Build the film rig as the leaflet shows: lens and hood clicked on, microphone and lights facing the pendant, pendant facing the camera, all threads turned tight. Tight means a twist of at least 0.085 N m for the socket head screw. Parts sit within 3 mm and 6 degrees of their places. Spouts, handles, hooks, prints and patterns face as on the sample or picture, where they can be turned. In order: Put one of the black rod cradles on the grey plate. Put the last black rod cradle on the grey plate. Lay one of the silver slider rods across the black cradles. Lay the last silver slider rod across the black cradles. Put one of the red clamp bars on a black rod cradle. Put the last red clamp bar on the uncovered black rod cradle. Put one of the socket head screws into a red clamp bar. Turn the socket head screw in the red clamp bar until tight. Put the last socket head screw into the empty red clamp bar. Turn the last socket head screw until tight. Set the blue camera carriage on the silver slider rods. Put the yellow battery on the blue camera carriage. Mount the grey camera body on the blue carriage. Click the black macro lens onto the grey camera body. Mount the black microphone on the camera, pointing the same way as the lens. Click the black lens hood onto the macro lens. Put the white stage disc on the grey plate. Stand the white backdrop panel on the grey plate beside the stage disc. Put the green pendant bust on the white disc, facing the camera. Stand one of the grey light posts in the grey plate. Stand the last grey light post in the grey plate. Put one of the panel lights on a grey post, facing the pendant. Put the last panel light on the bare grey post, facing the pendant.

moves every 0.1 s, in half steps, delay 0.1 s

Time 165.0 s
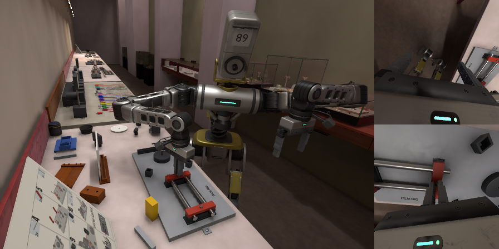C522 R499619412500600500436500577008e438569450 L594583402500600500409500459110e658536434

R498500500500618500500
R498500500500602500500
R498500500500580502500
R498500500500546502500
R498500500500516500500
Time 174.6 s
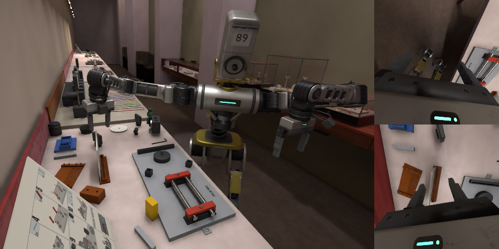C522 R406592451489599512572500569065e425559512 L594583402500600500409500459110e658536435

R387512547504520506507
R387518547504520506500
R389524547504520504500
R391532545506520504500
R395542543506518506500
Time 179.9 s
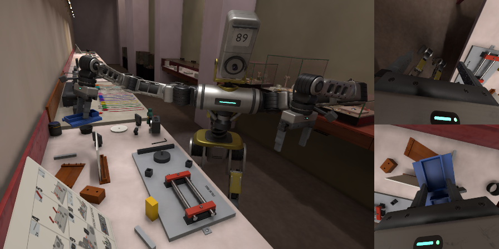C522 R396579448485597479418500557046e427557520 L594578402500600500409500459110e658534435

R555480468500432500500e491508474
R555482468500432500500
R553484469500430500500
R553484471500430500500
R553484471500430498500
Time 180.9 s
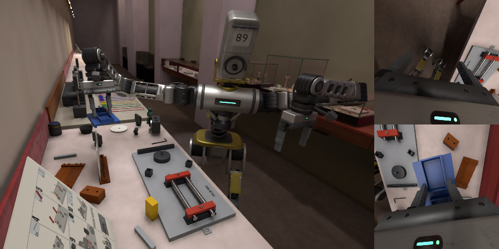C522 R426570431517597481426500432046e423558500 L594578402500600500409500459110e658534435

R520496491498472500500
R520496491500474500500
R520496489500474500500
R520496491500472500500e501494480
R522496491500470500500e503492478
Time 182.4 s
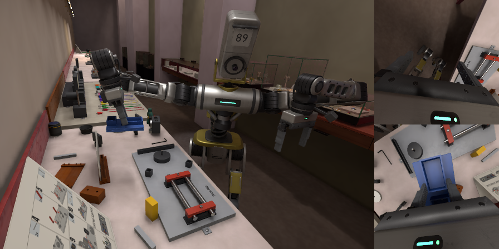C522 R450570419525597508531500405046e426548479 L594578402500600500409500459110e658534435

R508514496500488500500
R502506500498496500500
R500500500
hold
hold
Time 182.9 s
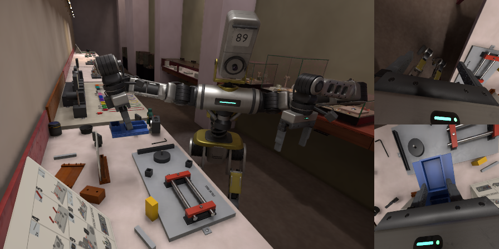C522 R452574418524597511543499410046e426548477 L594578402500600500409500459110e658534435

R500498500502500500500 B500500504
B500500516
B500500533
B500500549
R502498498 L504500502 B500500560
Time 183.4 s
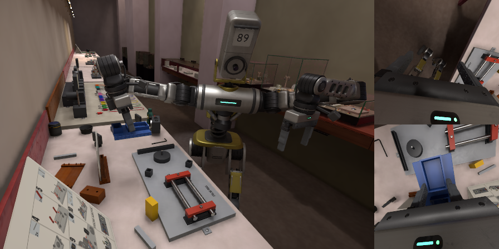C522 R458574411523596513549500413046e429548466 L601578405500600500412500453110e663534444

R502498498 B500500565
B500500565
B500500560
B500500549
B500500535
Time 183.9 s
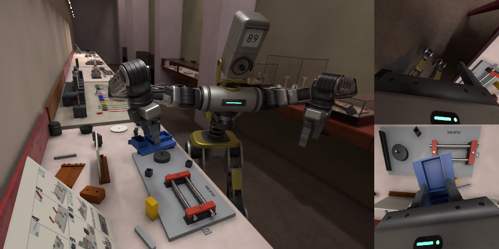C522 R482573391519597518568500427046e441547438 L622578419500600500425500434110e674534471

R498498502 L498500498 B500500517
hold
R496500502
hold
R500498500 L500500500
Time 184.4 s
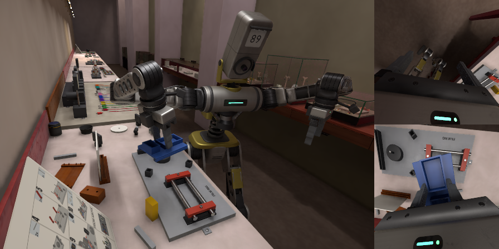C522 R486574388518597519571500430046e442548435 L626578422500600500428500431110e674534474

hold
hold
R502492500500496500500
R508486502500490500500
R516490504500478500500
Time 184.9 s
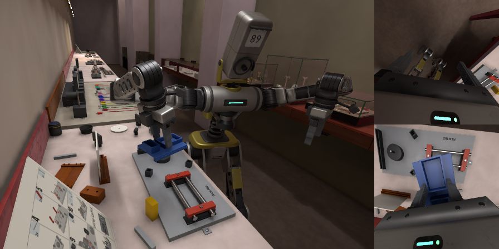C522 R487572388518597519573500432046e443547434 L626578422500600500428500431110e674534474

R522498505500466500500
R530508507500452500500
R538518509500444500500
R540530509500438500500
R540538507500436500500e521498477
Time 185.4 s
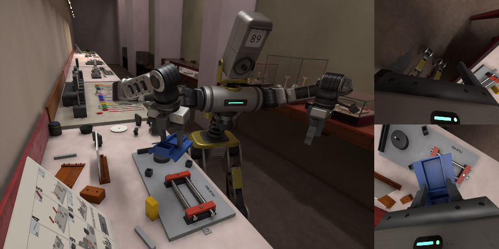C522 R494575390509597524594500465046e447546430 L626578422500600500428500431110e674534474

R540548507500438500500e521500477
R542558507500438500500e523506475
R540574507500438498500e523512475
R538586505500442498500
R530592503500454500500
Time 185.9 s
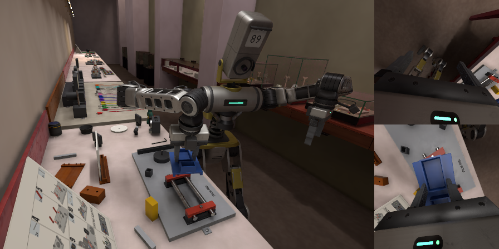C522 R506594392493597525596500528046e453549422 L626578422500600500428500431110e674534474

R520592503500466500500
R512578502500480500500
R506558502
R502538500500498500500
R500524500
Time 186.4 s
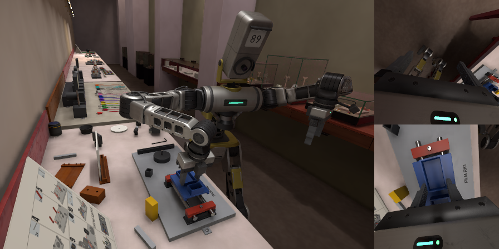C522 R509613392488597523590500544046e456555419 L626578422500600500428500431110e674534474

R500512500
hold
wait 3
R500502500
R498508500
R498512500
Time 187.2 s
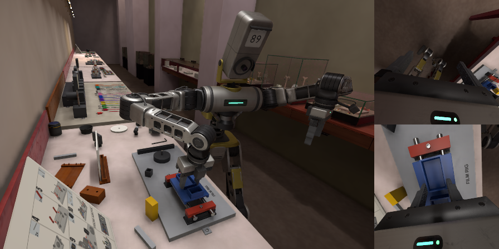C522 R509615392488597523590500544046e456556419 L626578422500600500428500431110e674534474

R500514500
R500512500
R500510500
R500506500
hold
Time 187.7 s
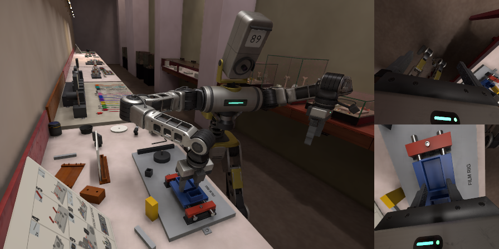C522 R509619392488597523590500544046e456557419 L626578422500600500428500431110e674534474

hold
R500500500500500500517
R500498500
R502490498
R502478494
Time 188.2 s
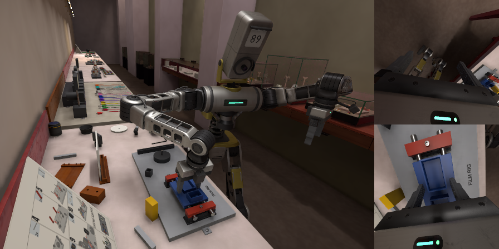C522 R509619392488596524590500544063e456557419 L626578422500600500428500431110e674534474

R502460488500502500500
R500446484498506500500e502478500
R489446480494522498500e492476510
R473454477492540498500
R459466473490554498500
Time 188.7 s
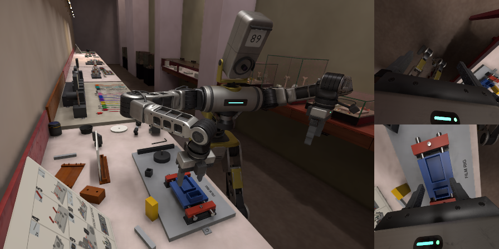C522 R509608389491597522593500538063e456553419 L626578422500600500428500431110e674534474

R451476469488560498500
R447484466486564500500
R447490468486566502500
R445496468486566502500
R443502468486564504500
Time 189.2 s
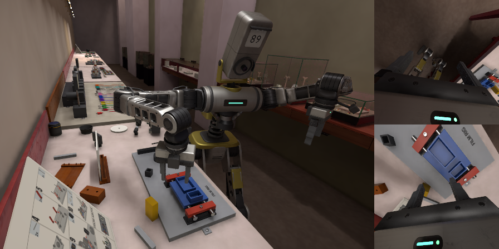C522 R494602380503599512597500476063e446554429 L626578422500600500428500431110e674534474

R445508470488562506500
R449514475490556508500
R459524481492544506500e490502514
R470532487494532504500
R486532492496516504500
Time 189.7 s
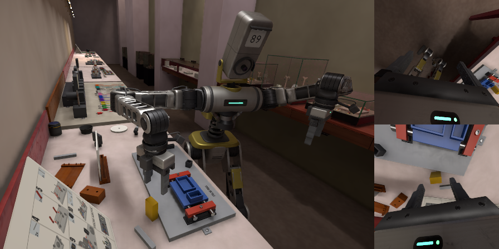C522 R481606373501600501574500432063e442555434 L626578422500600500428500431110e674534474

R496526498
R500514500500500500500
hold
hold
hold
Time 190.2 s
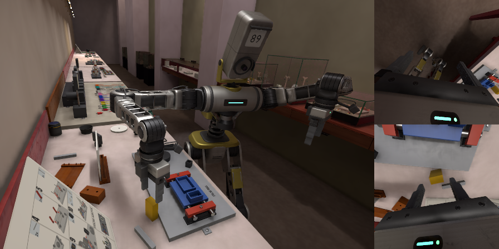C522 R480610372500600500571500429063e442556434 L626578422500600500428500431110e674534474

hold
R500508500
R500518500
R500530500
R500534500
R500536500
R500534500
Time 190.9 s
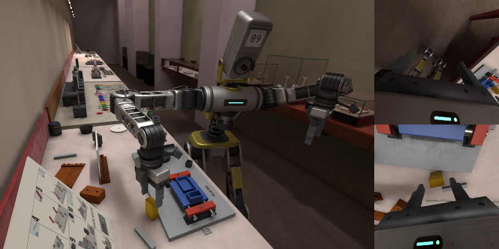C522 R480617372500600500571500429063e442558434 L626578422500600500428500431110e674534474

R500530500
R500522500
hold
R500502500
R500500500500500500460
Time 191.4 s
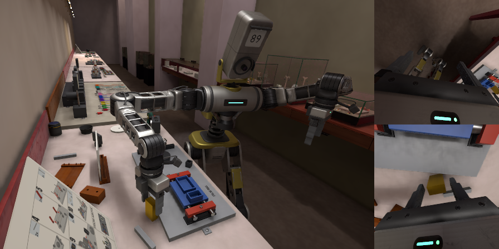C522 R480623372500600500571500429063e442559433 L626578422500600500428500431110e674534474

R500500500500500500460
R500500500500500500460
R500500500500500500490
R500500500500500500490
R500500500500500500490
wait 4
R500490500
R500478500
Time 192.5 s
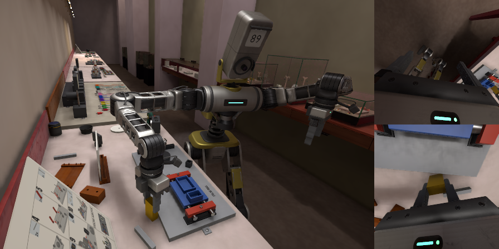C522 R480623373500600500571500429037e442559433 L626578422500600500428500431110e674534474

R504460500500496500500
R512444502500488500500
R528432507500472500500
R542428511500456500500
R554434514500444500500e514472484
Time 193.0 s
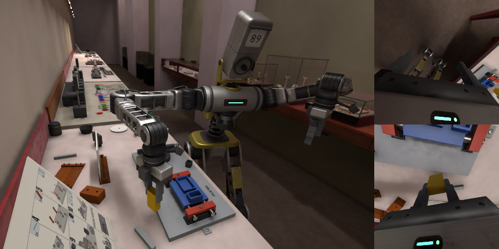C522 R484609374500600500580500440037e443556432 L626578422500600500428500431110e674534474

R562446516500438500500
R564460518500436500500
R564470518502436500500
R562478516502436500500
R562484514500436500500
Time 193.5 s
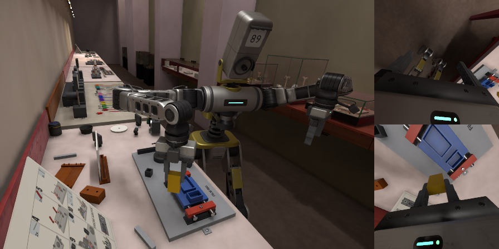C522 R500597378500600500600500495037e449551426 L626578422500600500428500431110e674534474

R558494516500440500500
R552504515500446500500
R538518511500460500500
R524526505500474500500
R512528502500486498500
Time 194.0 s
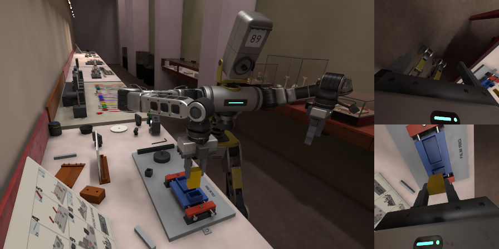C522 R513598381499600500591501541037e454551421 L626578422500600500428500431110e674534474

R504524502
R500512500
hold
hold
hold
hold
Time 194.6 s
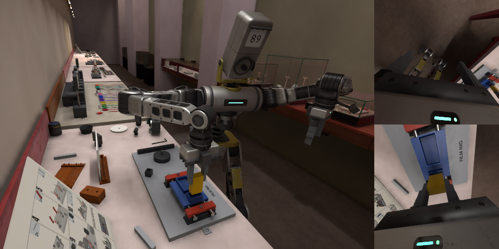C522 R514602381500600500589500545037e454552421 L626578422500600500428500431110e674534474

R500504500
R500510500
R500514500
R500512500e498496502
R500510500
R500508500
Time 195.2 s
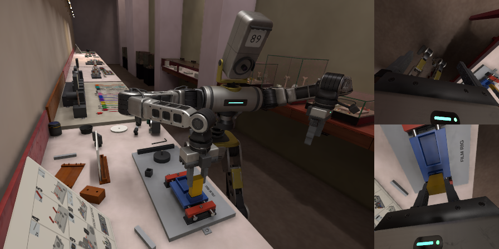C522 R514605381500600500590500545037e454552421 L626578422500600500428500431110e674534474

hold
R500504500
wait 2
R500512500
R500520500
R500526500
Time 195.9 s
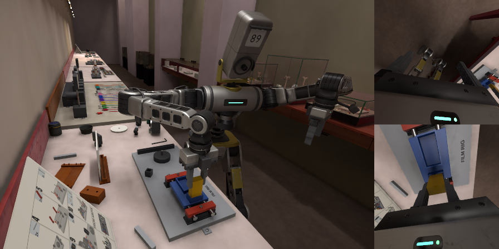C522 R514607382500600500590500545037e454553421 L626578422500600500428500431110e674534474

R500526500
R500530500
R498530500
R498524500
hold
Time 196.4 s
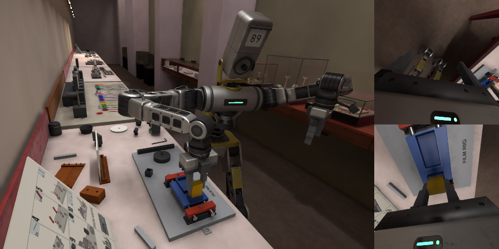C522 R514610382500600500590500544037e454554421 L626578422500600500428500431110e674534474

hold
R500510500
R500502500
R500500500
hold
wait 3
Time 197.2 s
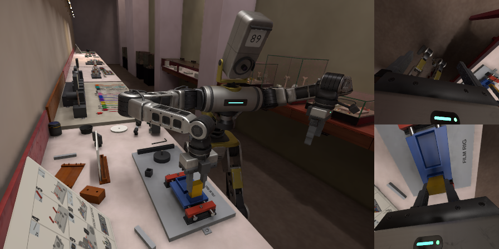C522 R515610382500600500590500545037e454554421 L626578422500600500428500431110e674534474

hold
hold
R500502500
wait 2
R500502500500500500517
R500500500
R500492500
R500476500
R502458500
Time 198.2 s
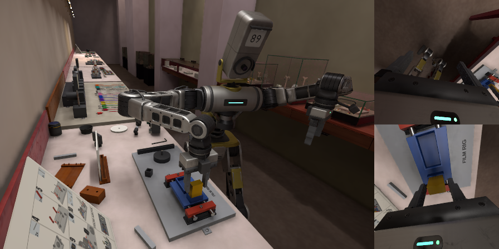C522 R514608382500600500590500545054e454553421 L626578422500600500428500431110e674534474

R500448500
R500454500
R500468500
R500484500
hold
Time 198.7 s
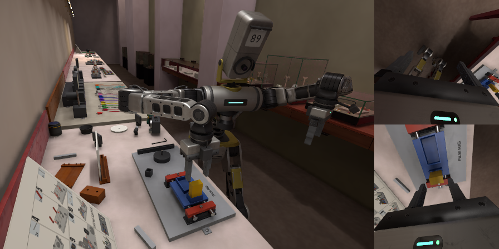C522 R515598382500600500589500545054e454550421 L626578422500600500428500431110e674534474

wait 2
B500500498
B500500493
B500500486
B500500478
B500500470
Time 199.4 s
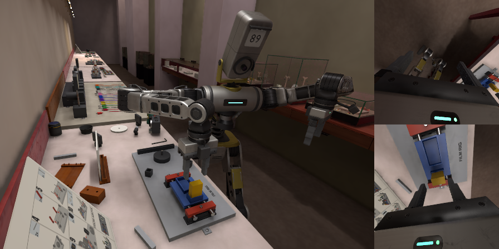C522 R511598383500600500591500542054e451550425 L623578420500600500426500433110e673534469

R498500500 B500500463
L498500500 B500500456
B500500450
L498500498 B500500444
B500500438
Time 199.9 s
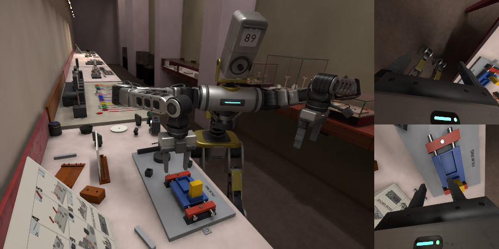C522 R493598391500600500596500527054e439550444 L609578410500600500416500445110e666534449

R498500502 B500500433
B500500429
B500500425
B500500421
B500500419
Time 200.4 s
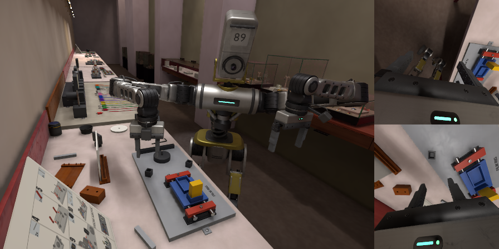C522 R466598412500600500600500501054e428550477 L583578398500600500405500469110e647534421

B500500418
B499500417
B499500416
B500500416
B500500417
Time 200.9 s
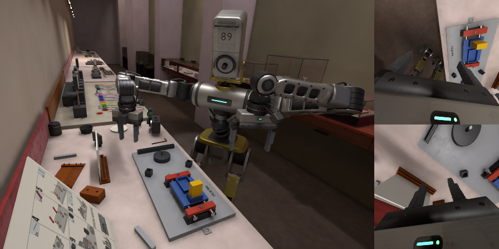C522 R442598444500600500595500470054e427550518 L550578395500600500400500500110e617534396

B500500419
B500500422
B500500425
B500500429
B500500433
